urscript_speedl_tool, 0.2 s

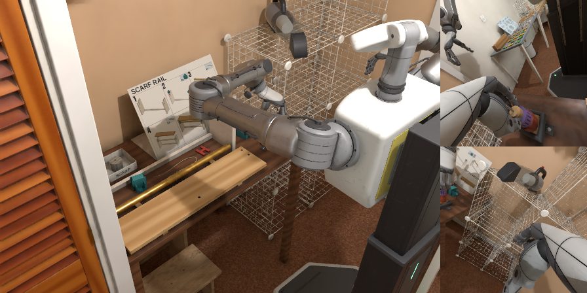R 635 867 1504, 0 100 0, -63 0 77, 104, tips 9 -10 133, 25 112 135, 7 113 135, -11 113 131. L 197 987 1379, -1 100 1, -100 -1 6, 20, tips 16 -33 134, 25 -70 135, 7 -69 135, -11 -64 132. Base. Camera 1107, -1 63 78, 100 1 0

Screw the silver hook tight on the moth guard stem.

speedl(in_tool([-0.004, 0.001, 0.002, 0.00, 0.00, 0.00]), a=5) # right
rq_move(0) # right
set_thumb([0.000, 0.000, 0.000]) # right
set_index([0.000, 0.000, 0.000]) # right
set_middle([0.000, 0.000, 0.000]) # right
set_ring([0.000, 0.000, 0.000]) # right
speedl(in_tool([-0.002, -0.001, -0.001, -0.01, -0.04, 2.05]), a=5) # left
rq_move(243) # left
set_thumb([0.000, 0.000, 0.000]) # left
set_index([0.000, 0.000, 0.000]) # left
set_middle([0.000, 0.000, 0.000]) # left
set_ring([0.000, 0.000, 0.000]) # left
set_base([0.000, 0.000, 0.00])
